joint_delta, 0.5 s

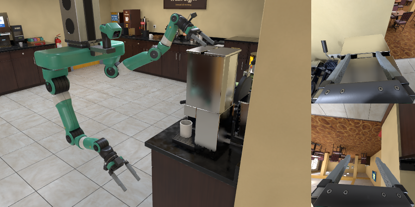R joints 0 12 94 0 -49 0, 535 -200 65, 84 0 -54, 0 100 0, 80. L joints 29 106 49 -155 97 -12, 573 400 648, 87 0 -48, 0 -100 0, 80. Torso joints 627. Base. Camera 1214 -822 862, -59 71 -39, 77 64 -1

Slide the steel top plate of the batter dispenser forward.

L479528389472460476500 B500500500
